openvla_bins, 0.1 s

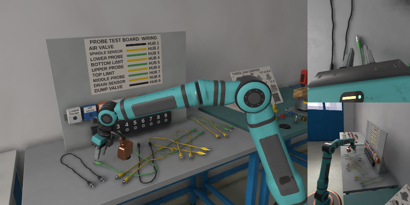R -245 235 1041, -28 85 45, 46 -29 84, 30. Base. Camera 582, -5 -95 -30

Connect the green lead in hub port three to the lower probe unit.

127 134 130 128 128 128 69 128 128 128
